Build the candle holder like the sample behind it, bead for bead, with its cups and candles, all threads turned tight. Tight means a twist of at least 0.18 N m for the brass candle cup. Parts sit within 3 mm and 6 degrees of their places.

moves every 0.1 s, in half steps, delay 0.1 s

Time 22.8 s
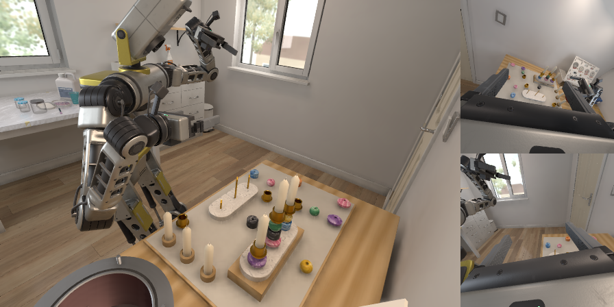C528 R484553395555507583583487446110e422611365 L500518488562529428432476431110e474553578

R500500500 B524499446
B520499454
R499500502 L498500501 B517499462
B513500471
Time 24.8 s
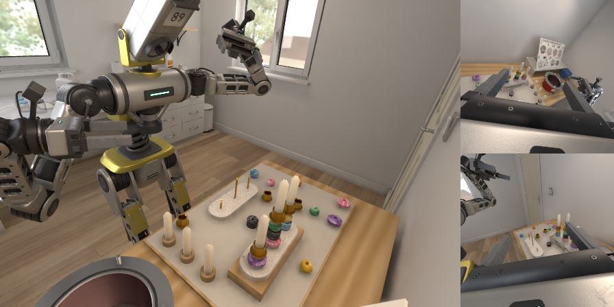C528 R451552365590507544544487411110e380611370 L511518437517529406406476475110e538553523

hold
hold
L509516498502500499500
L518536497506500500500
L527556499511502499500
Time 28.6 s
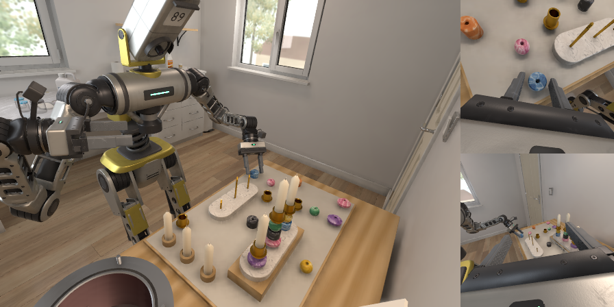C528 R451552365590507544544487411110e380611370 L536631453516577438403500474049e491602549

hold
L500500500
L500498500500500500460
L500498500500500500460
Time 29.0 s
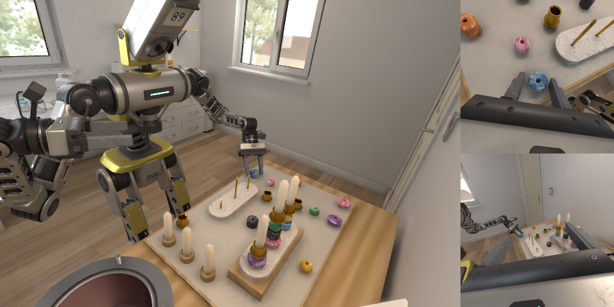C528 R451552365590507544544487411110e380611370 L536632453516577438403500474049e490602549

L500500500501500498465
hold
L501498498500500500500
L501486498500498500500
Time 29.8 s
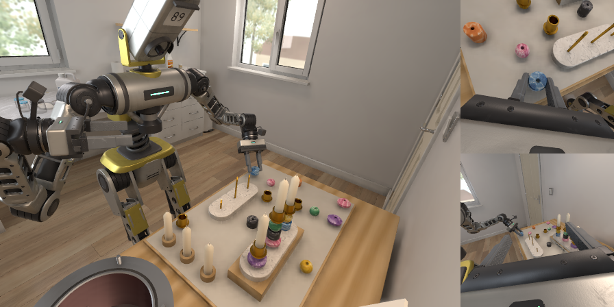C528 R451552365590507544544487411110e380611370 L535626452519577439405500470035e492603547

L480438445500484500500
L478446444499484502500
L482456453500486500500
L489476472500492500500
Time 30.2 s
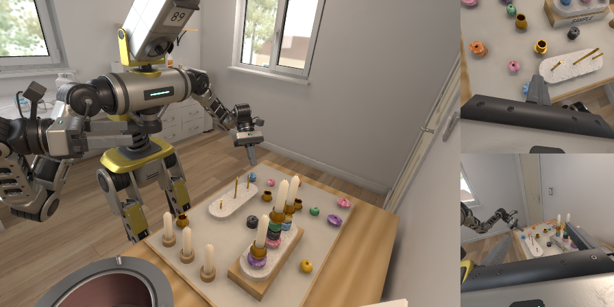C528 R451553365590507544544487411110e380611370 L531613441527577442409500459000e503607534

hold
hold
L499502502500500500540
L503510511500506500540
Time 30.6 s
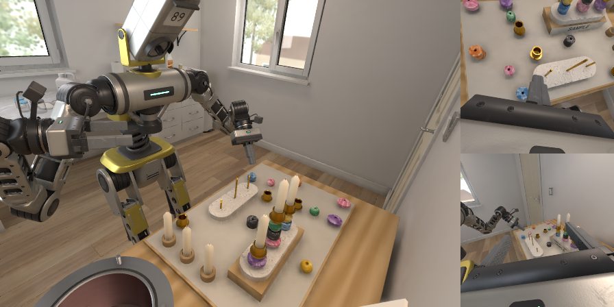C528 R451552365590507544544487411110e380611370 L530610438529577443410500455000e506609528

L506524524500512500540
L508538538500518500521
L507542541498520499500
L506536537498518499500
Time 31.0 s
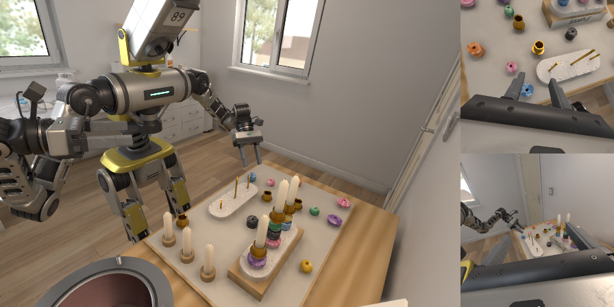C528 R451552365590507544544487411110e380611370 L531615443524577441407500463049e502606537

L505528528500512500500
L504516516500506500500
hold
hold
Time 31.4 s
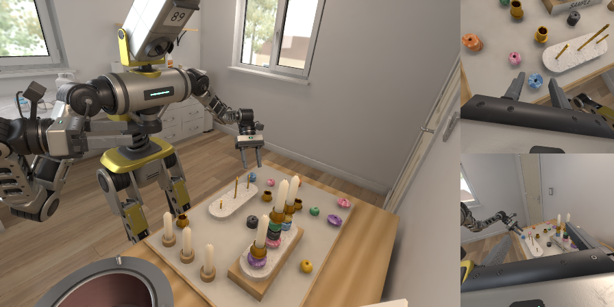C528 R451552365590507544544487411110e380611370 L532621449518576438404500472049e496602546

hold
L499514496502502501500
L500530494
L502540492
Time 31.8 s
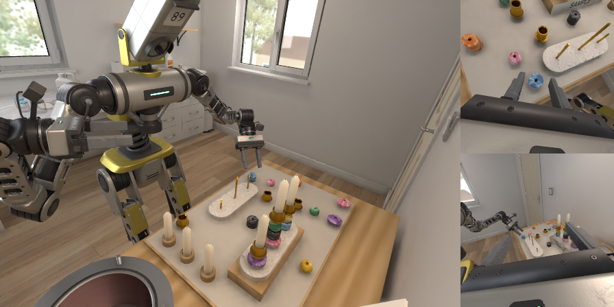C528 R451552365590507544544487411110e380611370 L532622448518577438404500472049e496602546

L502542492
L500534494
L501522496
L501512498
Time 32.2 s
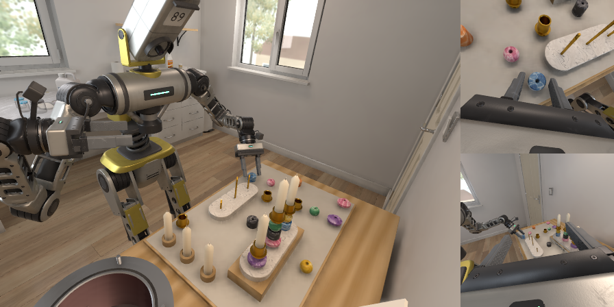C528 R451553365590507544544487411110e380611370 L532630447518577438404500473049e494604545

L501506498
hold
hold
L500498500500500500460
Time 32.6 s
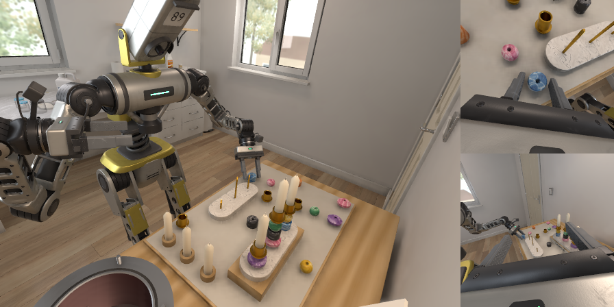C528 R451552365590507544544487411110e380611370 L532632446518577438404500473049e493605545

L500500500500500500460
L500500500500500500465
hold
L500496500
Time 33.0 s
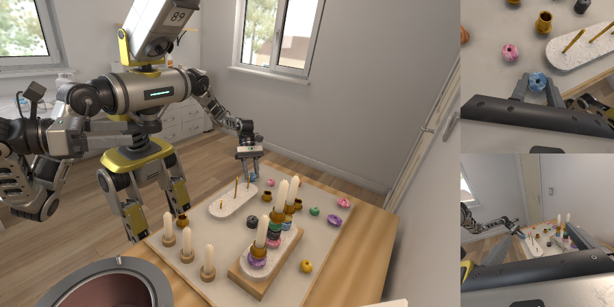C528 R451552365590507544544487411110e380611370 L532632446518577438404500473034e493605545

L500482500
L499462496500498500500
L494442484500490500500
L491428473500482500500
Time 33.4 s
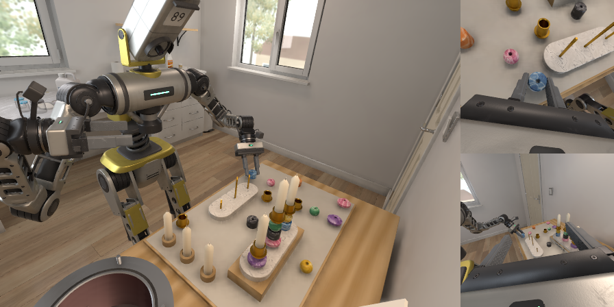C528 R451552365590507544544487411110e380611370 L532626446519577439404500471034e495604544

L487426463500478500500
L487432459500478500500
L489448464500484500500
L492464475500490500500
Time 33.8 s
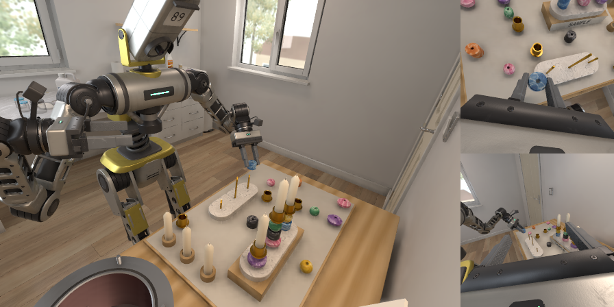C528 R451553365590507544544487411110e380611370 L529611438528577442410500457034e504608532

L495482488
L497494495498498501500
hold
L500500500500500500500
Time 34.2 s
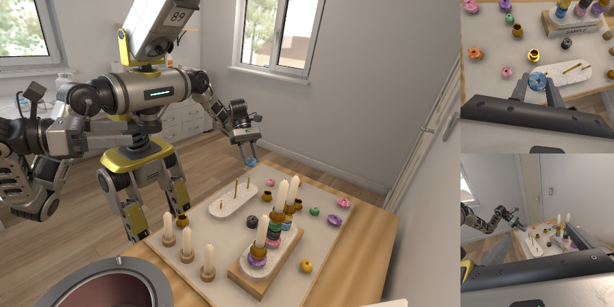C528 R451552365590507544544487411110e380611370 L528608436529577443411499454034e508609524

hold
hold
L497502487
L495502472
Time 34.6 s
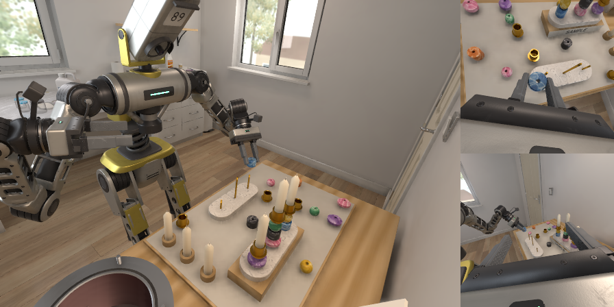C528 R451552365590507544544487411110e380611370 L529608435530577443411500454034e508609524

L496504462
L495506459
L497508468
L497512481
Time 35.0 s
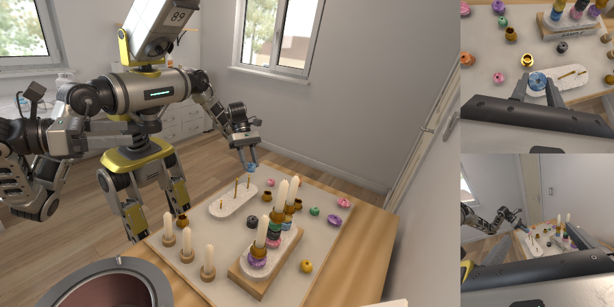C528 R451553365590507544544487411110e380611370 L527609427529577443411500454034e509611516

L498516493
L499516498
L500514500
L500512500
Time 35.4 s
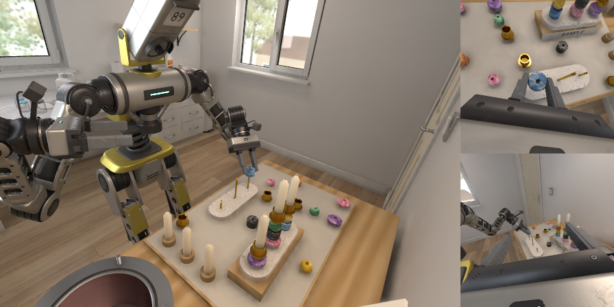C528 R451552365590507544544487411110e380611370 L527612426529577443411500454034e508612515

L499508502
hold
hold
L500518500e486508506
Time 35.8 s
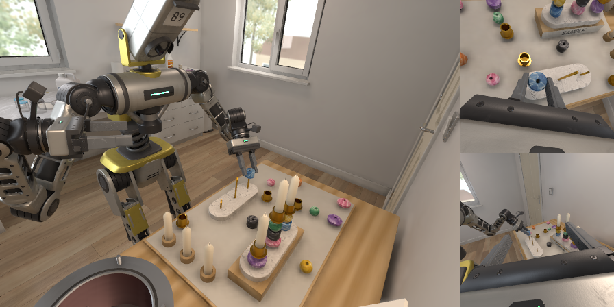C528 R451553365590507544544487411110e380611370 L527614426529577443411500454034e507612516

L500538500
L501552502
L502552501
L502542501
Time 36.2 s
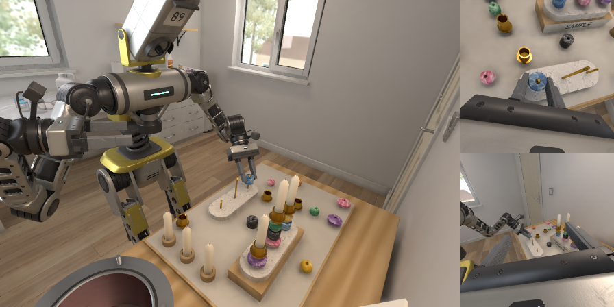C528 R451553365590507544544487411110e380611370 L527622426529577443411500454034e504614519

L500528500
L499516502
L500506500500500500520
L502502501
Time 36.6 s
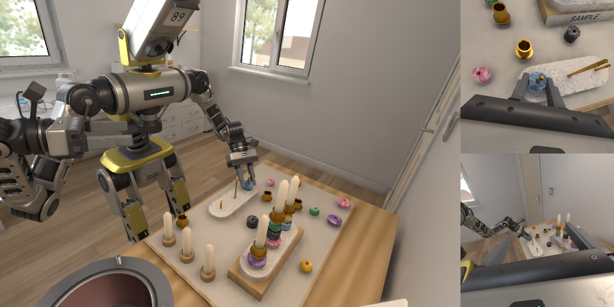C528 R451552365590507544544487411110e380611370 L527627426530577443411500454034e501615522

hold
hold
L498496499
L499480502
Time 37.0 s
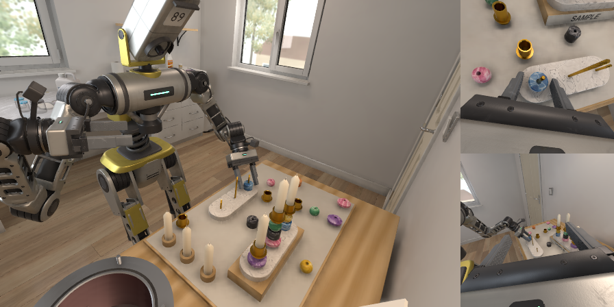C528 R451552365590507544544487411110e380611370 L527627426529577443411500454054e501614522

L501458502500502500500
L510436509498508499500
L518422517496512499500
L530422533497514497500
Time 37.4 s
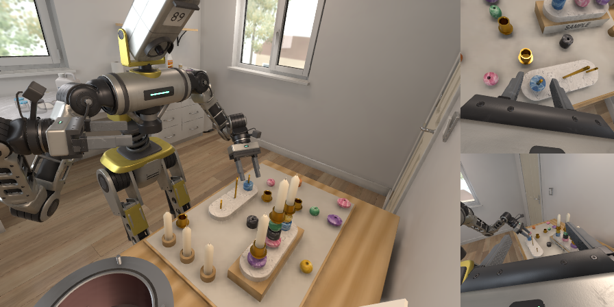C528 R451553364590507544544487411110e380611370 L529617427527576441410500457054e505613521

L543430547497516497500
L554446559496516499500e515458558
L562462567496516499500e499462564
L565476570494516498500e487468563
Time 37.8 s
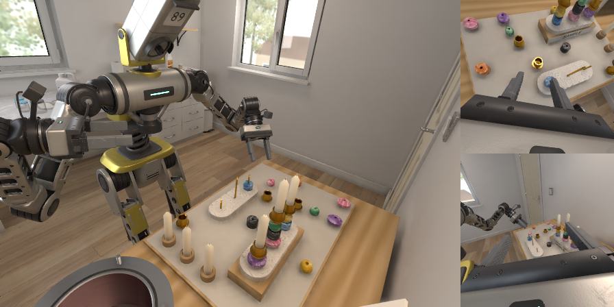C528 R451552365590507544544487411110e380611370 L538603438522574436405500468054e512604529

L567486573494516498500e481474553
L568496575496516499500e480482540
L567502573496516499500e486488527
L562504567496514499500e493492517
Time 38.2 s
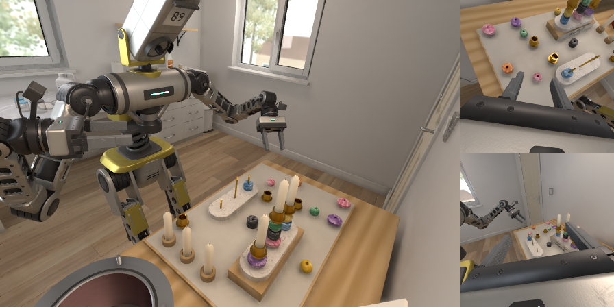C528 R451552365590507544544487411110e380611370 L553601454514572432402500479054e508598541

L554506559496512499500
L541506547498510499500
L529506531500508500500
L515502514
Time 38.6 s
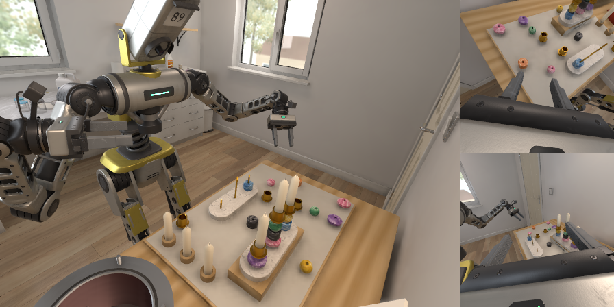C528 R451552365590507544544487411110e380611370 L564602465508569429401500488054e507596544

hold
hold
hold
B500500497
B500500487
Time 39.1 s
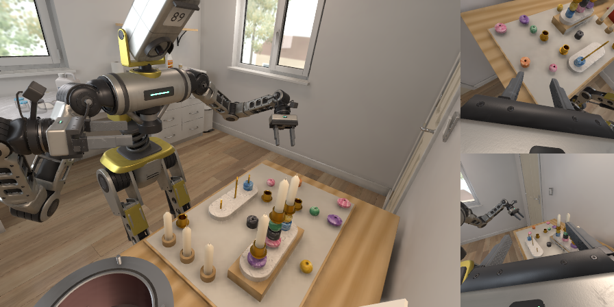C528 R451552365590507544544487411110e380611370 L565602466508570429401500489054e508595544

B500500472
R498500499 B500500458
L501500498 B500500446
R498500499 L501500498 B500500437
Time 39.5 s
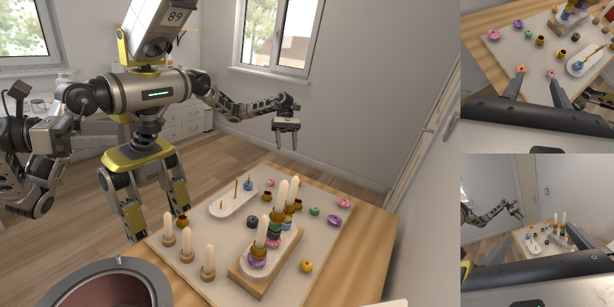C528 R443552363593507537538487408110e373611373 L565602456502570428400500496054e514595537

B500500430
L499500498 B500500427
B500500426
B500500429
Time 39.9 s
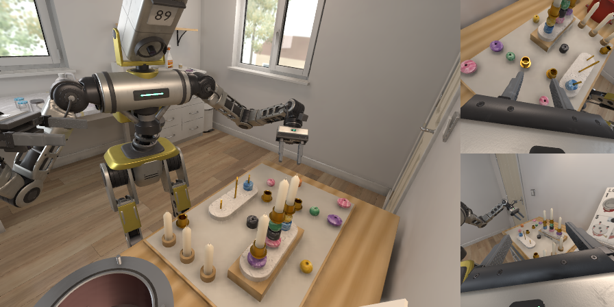C528 R422552361598507518518487403110e356611385 L560602427488570430401500517054e527595517

B500500435
L501500502498500499500 B500500444
B500500454
B500500467
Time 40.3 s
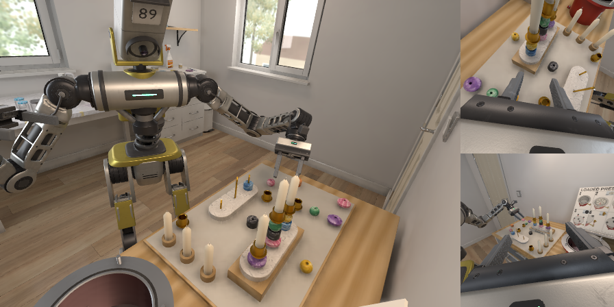C528 R402552363600507498499487401110e342611400 L550602401474570433407500536054e536596496

B500500482
R502500501 L501500502
R504500499
R502500499
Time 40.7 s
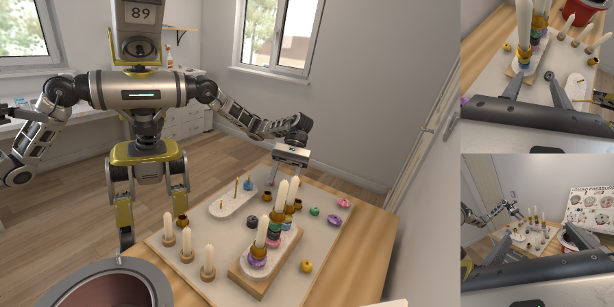C528 R396552364599507491492487401110e338611405 L546602393470569435409500542054e537596489

hold
hold
hold
L518502495
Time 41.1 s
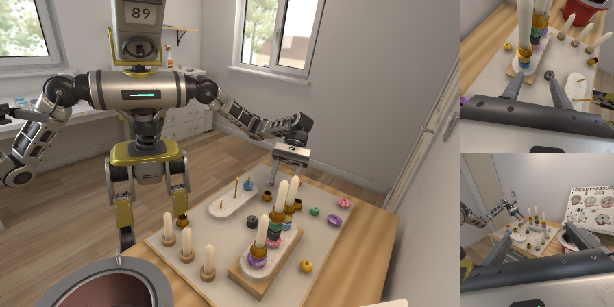C528 R396552364599507492493487401110e339611405 L546602393470569434409500541054e537596489

L539506488500502500500
L561510476502506499500
L572514464502506499500
L575520446502506499500
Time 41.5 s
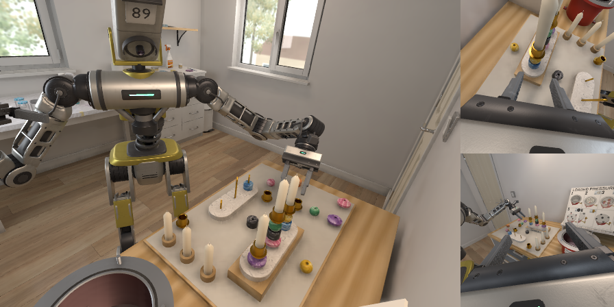C528 R396552364599507492493487401110e339611405 L556604389469570436410500544054e540593485

L571526433501506498492e519484403
L552528417501506498500e506490390
L528530406502506499500
L501532399503506497500
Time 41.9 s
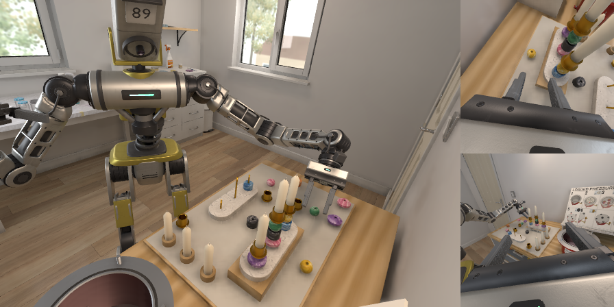C528 R396552364599507492493487401110e339611405 L569609374465571439412499548046e544589466

L480534401503506497500
L465534411501506498500
L460534427501506498500
L467532449
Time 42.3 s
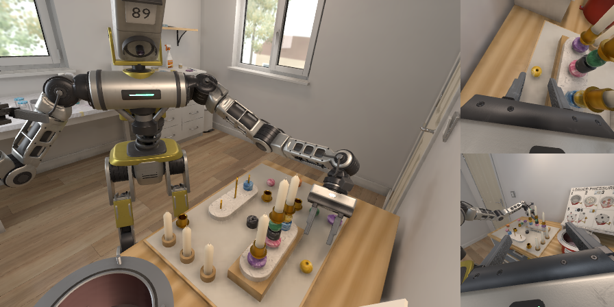C528 R396553364599507492493487401110e339611405 L564616355463572442415499553046e541586445

L478526469501502498500
L489516487
L497506495
hold
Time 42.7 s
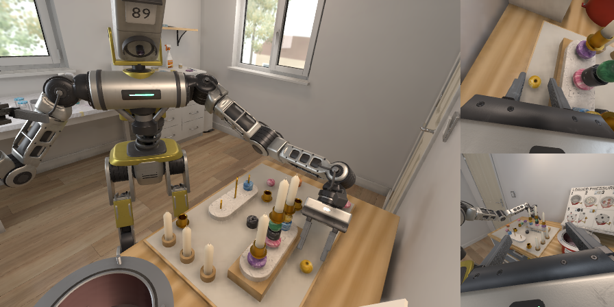C528 R396553364599507492493487401110e339611405 L560621349463573443416500554046e538586439

hold
L497514497
L495530495
L496540493
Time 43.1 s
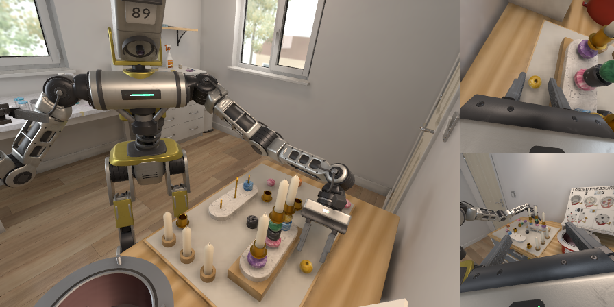C528 R396552364599507492493487401110e339611405 L560623349463573442416500554046e537586438

L498540493
L497532495
L497522497
L499512498
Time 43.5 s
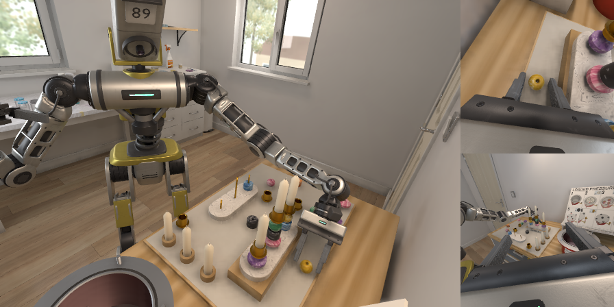C528 R396552364599507492493487401110e339611405 L559631347463573442416500554046e535587436

L500506500
L500502500
L500500500500500500460
L500500500500500500460
L500500500500500500460
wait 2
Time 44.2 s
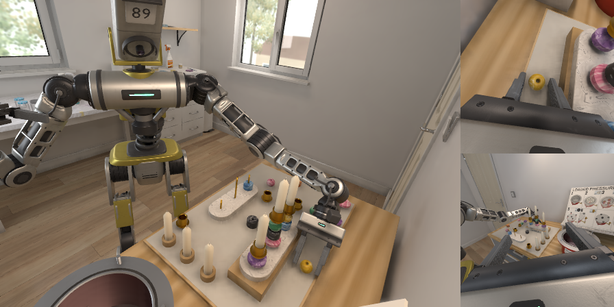C528 R396552364599507492493487401110e339611405 L559632347463573442416500554046e535588436

hold
L500500500500500500490
L500500500500500500490
L500496500500500500490
L500480500
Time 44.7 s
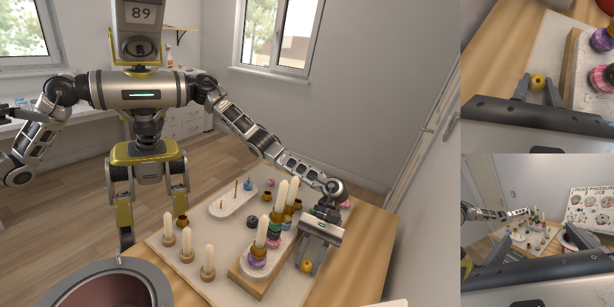C528 R396552364599507492493487401110e339611405 L559632347463573442416500554031e535588436

L503462503
L509440513500498500500
L514422525e518494526
L520416541500498500500
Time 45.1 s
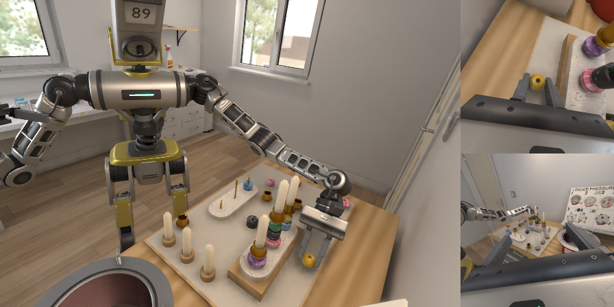C528 R396553364599507492493487401110e339611405 L560624348464573442415500553031e537587438

L522418554500498500500
L520426568499498502500
L514430577499498502500
L500438581500496500500
